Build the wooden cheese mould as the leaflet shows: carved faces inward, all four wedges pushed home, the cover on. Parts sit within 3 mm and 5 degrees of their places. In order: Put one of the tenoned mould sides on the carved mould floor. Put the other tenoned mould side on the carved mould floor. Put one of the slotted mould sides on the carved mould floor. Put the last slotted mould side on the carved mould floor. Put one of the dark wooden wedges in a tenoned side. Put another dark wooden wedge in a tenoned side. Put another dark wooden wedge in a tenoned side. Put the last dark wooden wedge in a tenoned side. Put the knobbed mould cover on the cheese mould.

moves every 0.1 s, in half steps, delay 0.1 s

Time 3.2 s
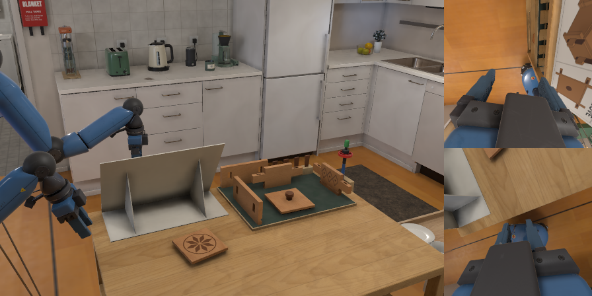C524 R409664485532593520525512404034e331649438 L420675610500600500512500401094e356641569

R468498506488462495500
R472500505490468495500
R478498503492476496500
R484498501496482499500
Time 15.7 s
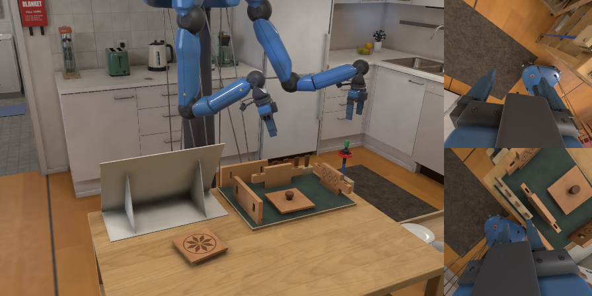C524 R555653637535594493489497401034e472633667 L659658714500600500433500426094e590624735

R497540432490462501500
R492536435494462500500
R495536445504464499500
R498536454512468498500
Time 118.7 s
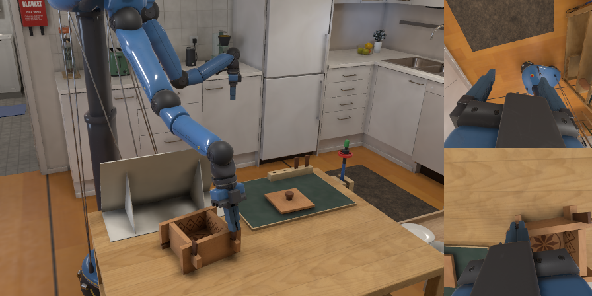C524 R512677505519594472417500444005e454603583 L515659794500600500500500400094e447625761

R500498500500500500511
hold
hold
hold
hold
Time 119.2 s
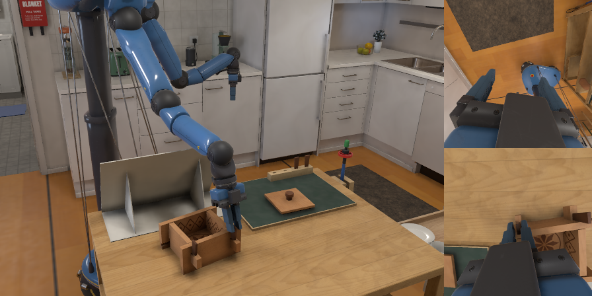C524 R512677505519594472417500444016e454603583 L515659794500600500500500400094e447625761

hold
R500482500500500500508
R501462502
R502446508500498500500
R507436517500494500500
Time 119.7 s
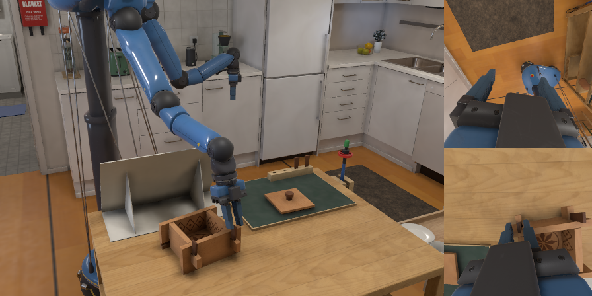C524 R513673505519594472417500444024e454605584 L515659794500600500500500400094e447625761

R521432539498486501500
R534436567496480501500
R538444585494474500500
R537454595493470498500
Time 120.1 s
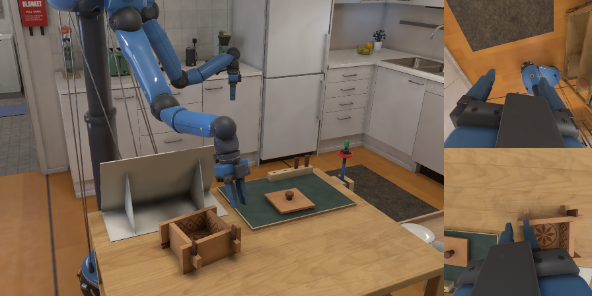C524 R517658513522594473423499437024e453610590 L515658794500600500500500400094e447625761

R533462603493468498500
R530466606491468499500
R524472608492466501500
R520476607494464502500
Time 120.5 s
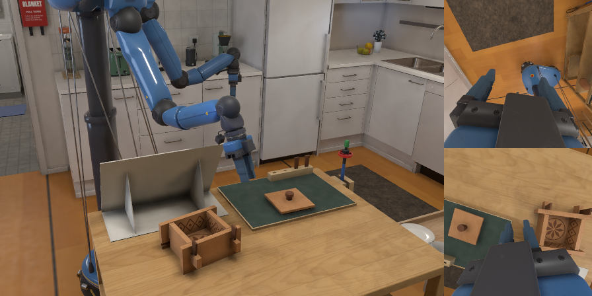C524 R524649536529591472440495420024e450618603 L515659794500600500500500400094e447625761

R512482610495464504500
R502488613496464506500
R494496611496462506500
R484504608496462506500
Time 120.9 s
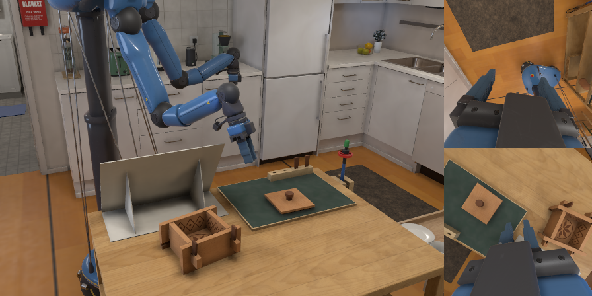C524 R526644560534591476463490407024e446624615 L515659794500600500500500400094e447625761

R473512605496462508500
R463522602496464508500
R456532598496464508500
R450540594496464506500
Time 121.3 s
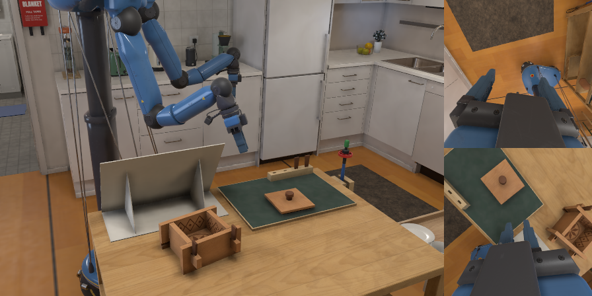C524 R521647583535592482491484402024e437630625 L515659794500600500500500400094e447625761

R450548592496466506500
R450554587497470503500
R454558578498474501500
R458560566498480501500
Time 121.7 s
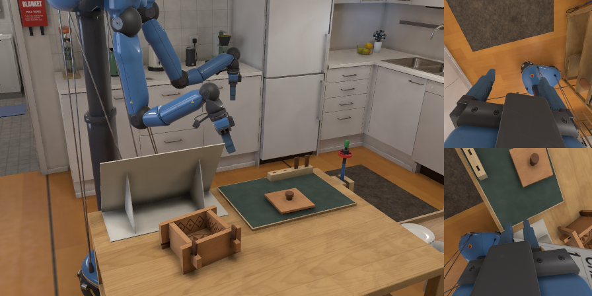C524 R510657604535593488517481403024e419633635 L515659794500600500500500400094e447625761

R468560550500488500500
R479556534502494499500
R489544518
R494532508
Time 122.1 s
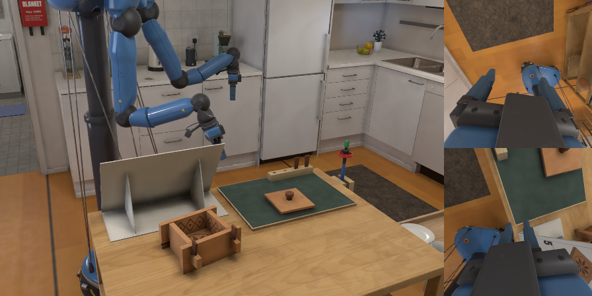C524 R502670615537593491527480406024e405633639 L515658794500600500500500400094e447625761

R497518503
hold
hold
hold
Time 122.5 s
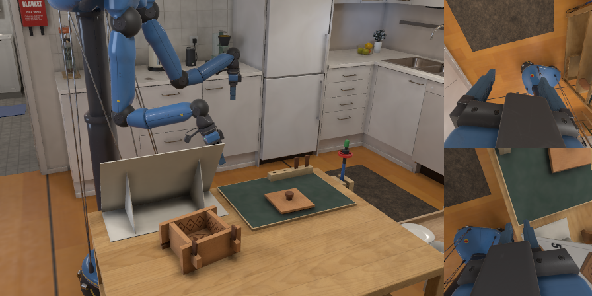C524 R502674616537593491527480406024e403633639 L515659794500600500500500400094e447625761

B501501499
B503502497
R502500499500498500500 B506505493
B510507490
B513509486
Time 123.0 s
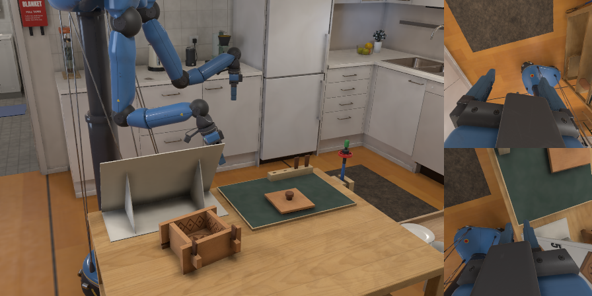C524 R502674616537593491527480406024e404633640 L517658793500600500498500400094e449625761

B516512483
B519514480
B522516477
B524518473
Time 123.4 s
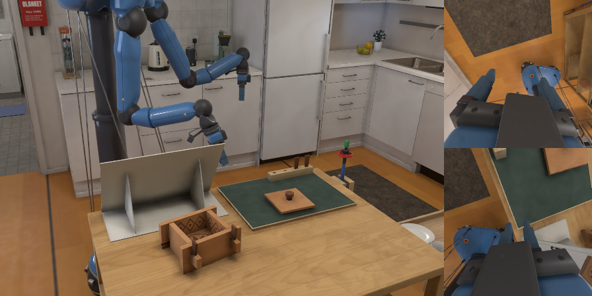C524 R505674616536593489522480405024e408633645 L530658792500600500493500400094e460625763

B527520471
B530521468
B532522466
B534524464
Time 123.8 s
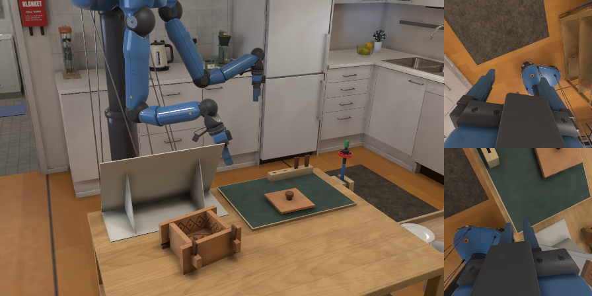C524 R510674614535593486514480403024e416633652 L550658788500600500484500401094e478625765

B536525462
R500500500 B537526460
B538527459
B539528458
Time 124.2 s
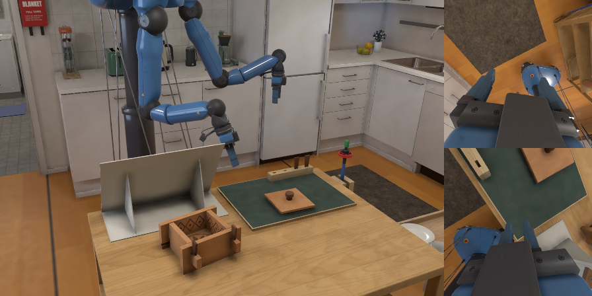C524 R516674612533593482502480402024e428633660 L577659779500600500473500404094e503625765

B540528457
B540528457
B541528457
B541528457
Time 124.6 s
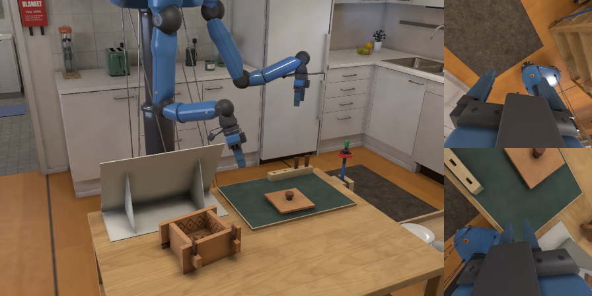C524 R523674608531593478489480403024e441633668 L606659766500600500460500408094e530625762

B540528457
B539528458
B538527459
B537526461
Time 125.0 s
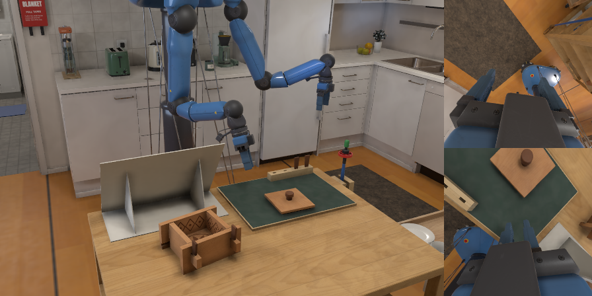C524 R529674604527593474476480405024e456633674 L632659749500600500448500414094e557625756

B537528462
R514504506501500502500 B536527463
B533524466
B530522469
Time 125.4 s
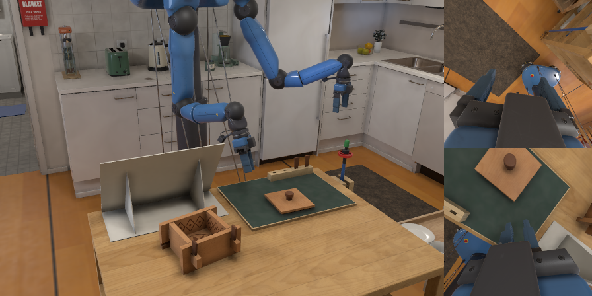C524 R529674597525592472464482408024e471633676 L649655729502600501438502421094e583624747

B527520471
B524517473
B521513476
B518510479
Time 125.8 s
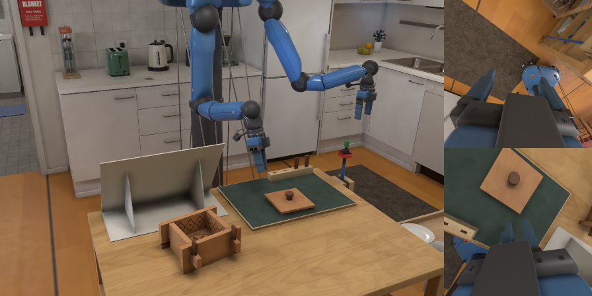C524 R541674596520593468457480412024e483633677 L672660717499600499432499427094e601624738

B515509482
B512509486
B510508490
B507506494
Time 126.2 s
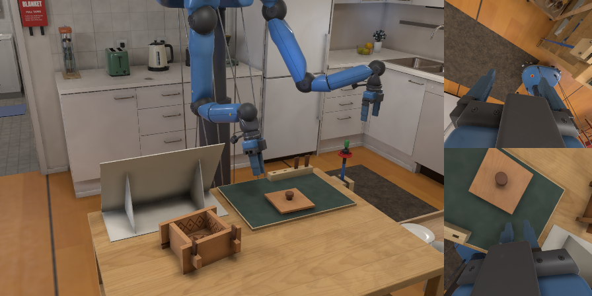C524 R537674592520593468451481415024e488633677 L675657704501600500427501431094e609624731

B503504497
hold
hold
hold
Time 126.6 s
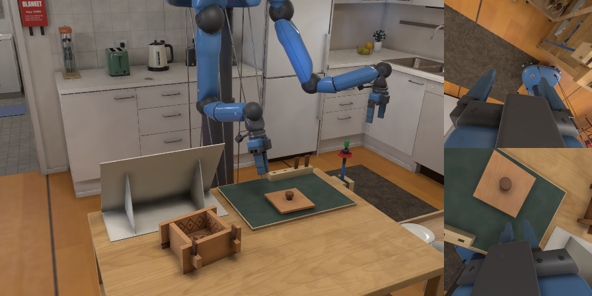C524 R541674592519593467451480415024e490633677 L680658703500600500427500432094e612624730

hold
hold
hold
hold
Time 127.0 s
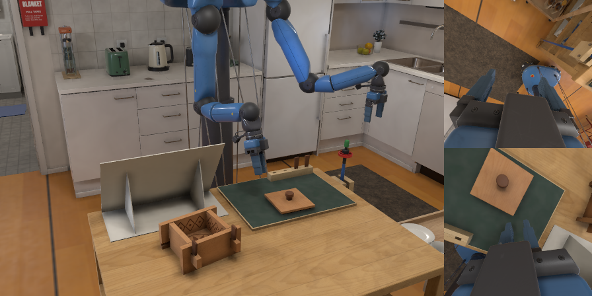C524 R539674592519593468450481415024e490633677 L678658703501600500427500432094e612624730

hold
hold
R503502503 L500502500
R518500515502496499500
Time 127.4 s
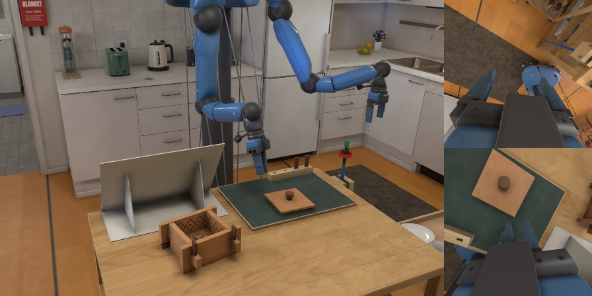C524 R540674592519593468450480415024e490633677 L679658703500600500427500432094e612624730

R532498528503488501500
R548494544504480501500
R559492559507472502500
R565492572507464502500
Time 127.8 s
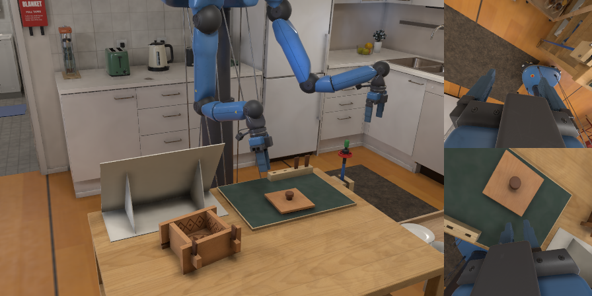C524 R545673598522593471458482411024e489633678 L678658704500600500427500432094e612624730

R568492575507458502500
R566492575508454504500
R566492575508454506500
R567496573509454508500
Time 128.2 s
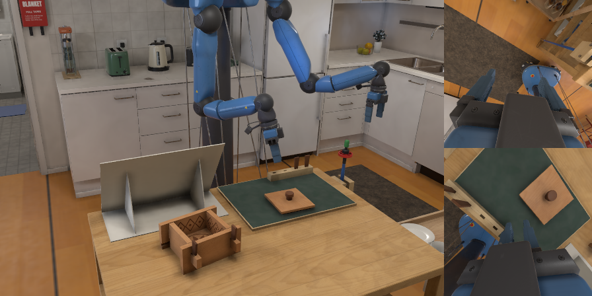C524 R559670615527595482487485402024e489633675 L678658704500600500427500432094e612624730

R569500570511454507500
R566504567513456508500
R557506561513462508500
R549512554511470507500
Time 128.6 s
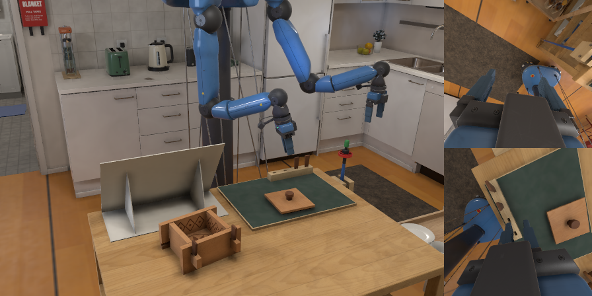C524 R572669631524597498522492403024e496633670 L678658704500600500427500432094e612624730

R541520542508478506500
R527526525505486503500
R512528511503492501500
R505518503
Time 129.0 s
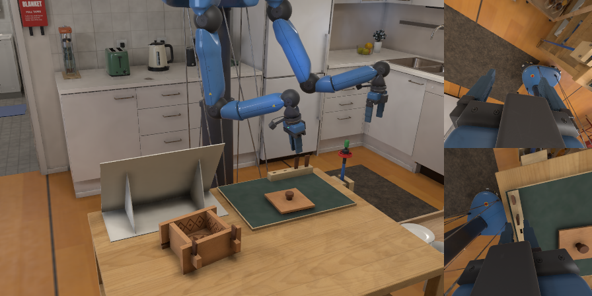C524 R580672640520598507538499408024e503633667 L678658704500600500427500432094e612624730

R504508501
hold
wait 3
R506506498
R508508498
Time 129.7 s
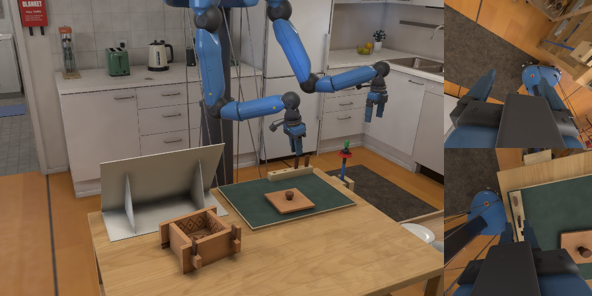C524 R580674641519598508540499408024e502633667 L678658704500600500427500432094e612624730

R510508497
hold
hold
R504506499
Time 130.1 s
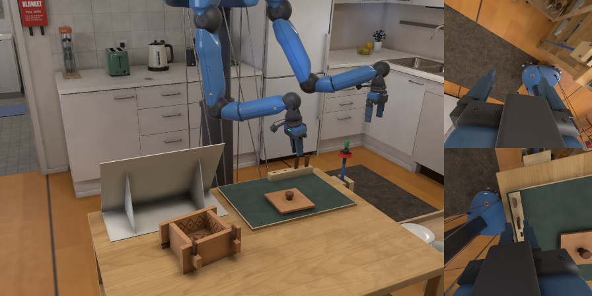C524 R581674641519598508540499408024e503633667 L678658704500600500427500432094e612624730

hold
R504510499
R502520499
R501530497503500501500
R503534497
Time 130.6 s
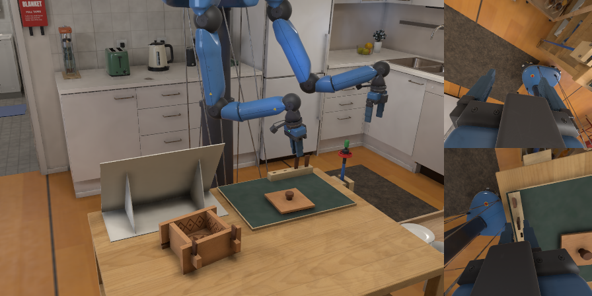C524 R581676641519598508540499408024e503633667 L678658704500600500427500432094e612624730

R506532498
R504528499
R504520499
hold
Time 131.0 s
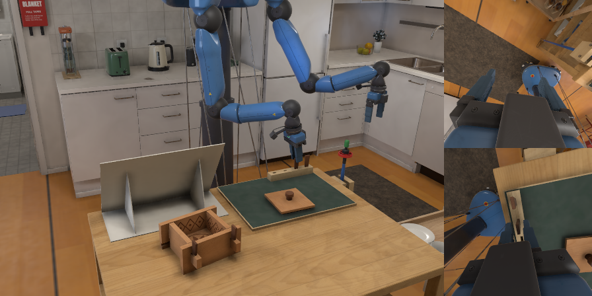C524 R581682640519598509540500408024e502633667 L678658704500600500427500432094e612624730

hold
hold
R504504499500500500476
hold
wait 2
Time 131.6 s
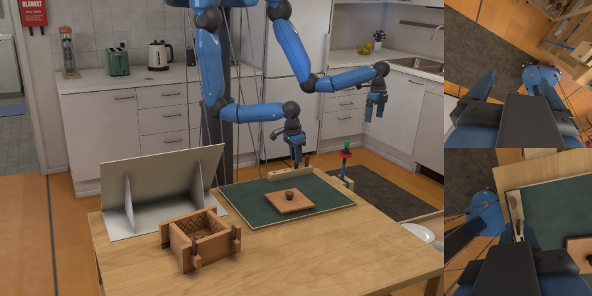C524 R581683640519598509540500408024e502633667 L678658704500600500427500432094e612624730

hold
hold
hold
hold
R504486501
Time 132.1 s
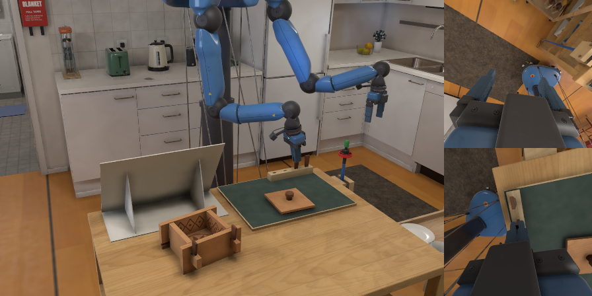C524 R581683640519598509540500408005e502633667 L678658704500600500427500432094e612624730

R504464499500502500500
R504446494500508500500
R505436488501518502500
R504440467499532503500
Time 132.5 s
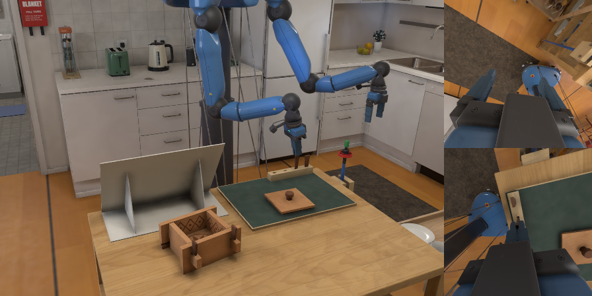C524 R581673640520598508535500406005e503633667 L678658704500600500427500432094e612624730

R501452445501544502500
R498466434500548500500
R493478431498550501500
R489486432501552502500
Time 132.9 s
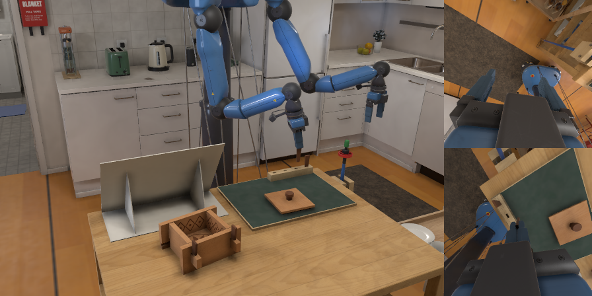C524 R580662628521598500503500400005e507632664 L678658704500600500427500432094e612624730

R486490435500552500500
R482496438498552501500
R481498441498552501500
R482500443500550500500
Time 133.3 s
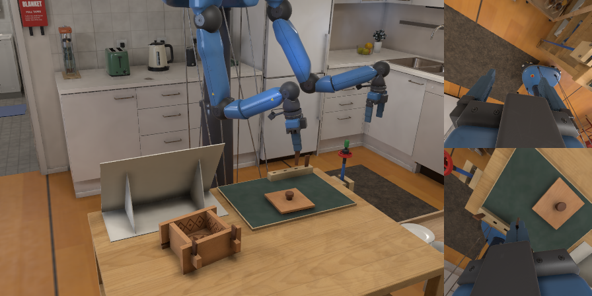C524 R575659614519598492463500407005e509632661 L678658704500600500427500432094e612624730

R480500443500550500500
R478502446500552500500
R477504448502552499500
R476504451502552499500
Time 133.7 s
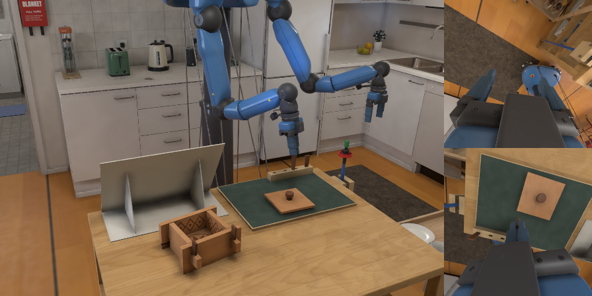C524 R570659602515598486430501429005e509631659 L678658704500600500427500432094e612624730

R476504451500552500500
R477506453500552500500
R475506455502552499500
R473506454502552499500
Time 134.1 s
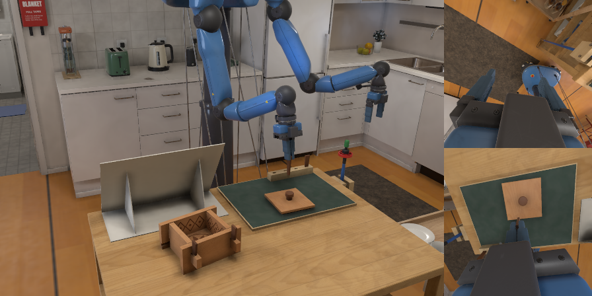C524 R564659591510598482407502463005e510631656 L678658704500600500427500432094e612624730

R473506456502552499500
R474506458502552499500
R472504459502552499500
R472504459501550497500
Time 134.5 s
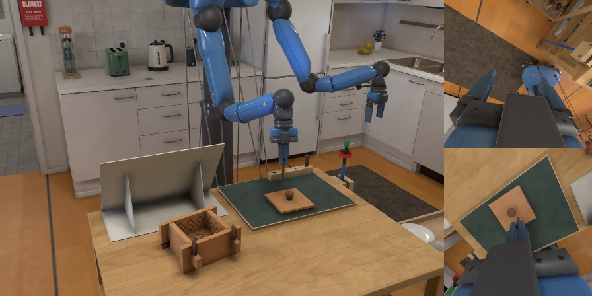C524 R557659582503598481400503503005e512630652 L678658704500600500427500432094e612624730

R470506459502552499500
R469504462500552500500
R469504462500552500500
R469504464501552497500
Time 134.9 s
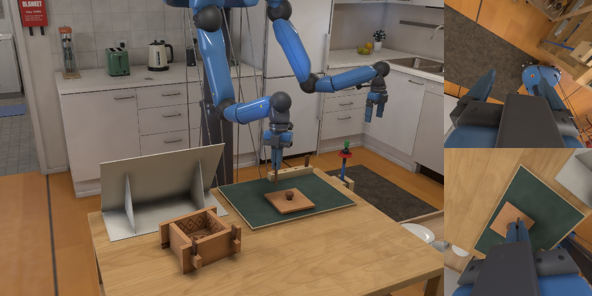C524 R549660573496598482409504542005e513628647 L678658704500600500427500432094e612624730

R466504465501552497500
R464504465501550497500
R464502465501550497500
R462502466499552498500
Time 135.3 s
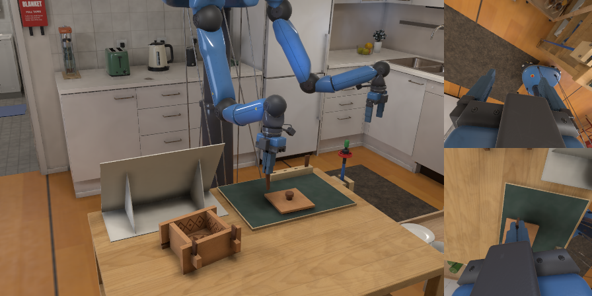C524 R541660565492599485433506574005e513627641 L678658704500600500427500432094e612624730

R460504467499552498500
R459504469499552498500
R459502469499552498500
R457502470499552498500
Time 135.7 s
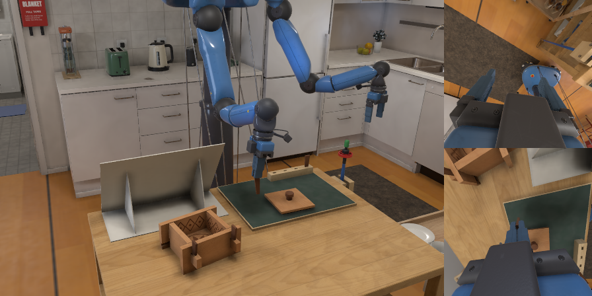C524 R531660558489599489468507595005e511625636 L678658704500600500427500432094e612624730

R455502470497552497500
R454504473497550497500
R452502473499550498500
R450502476502552499500
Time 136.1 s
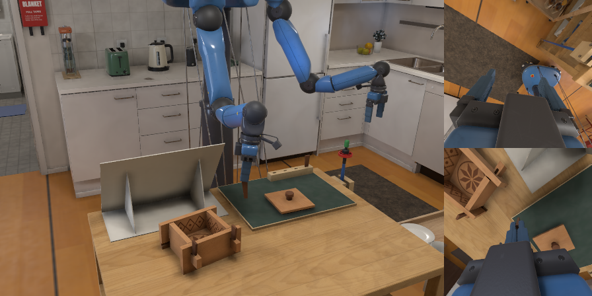C524 R519660552488599493508508599005e509623631 L678658704500600500427500432094e612624730

R448502477504552499500
R447502477504550499500
R446502482506550498500
R445502484506550500500
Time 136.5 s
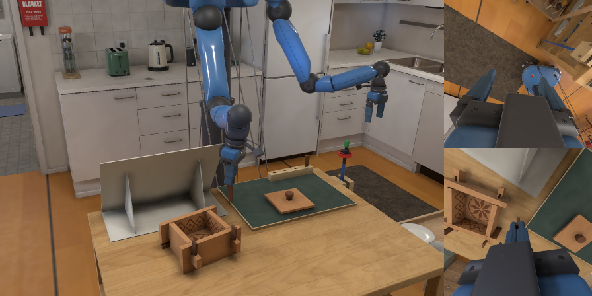C524 R507660547488599501547505588005e505620625 L678658704500600500427500432094e612624730

R443502487506548500500
R446502490506542500500
R453502492504536501500
R462502493504528501500
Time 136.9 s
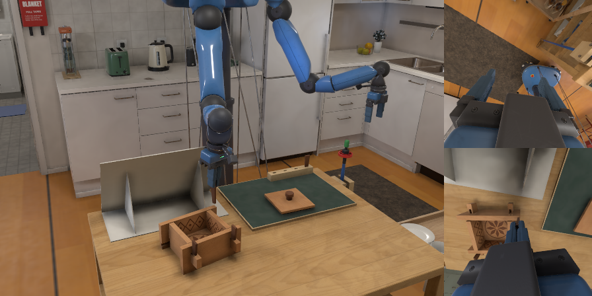C524 R494660544490599510574501567005e500617618 L678658704500600500427500432094e612624730

R471502495503520501500
R482506497501514502500
R494510500
R500506500500502500500
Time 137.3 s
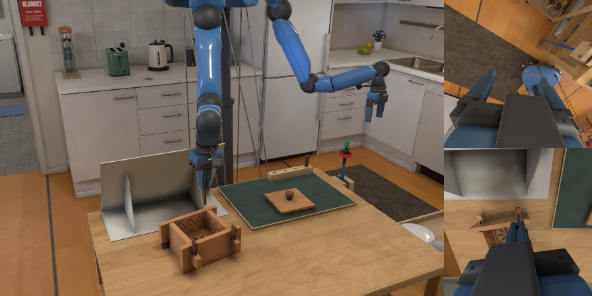C524 R487661543492599513583500555005e497615616 L678658704500600500427500432094e612624730

hold
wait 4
R504500501
hold
hold
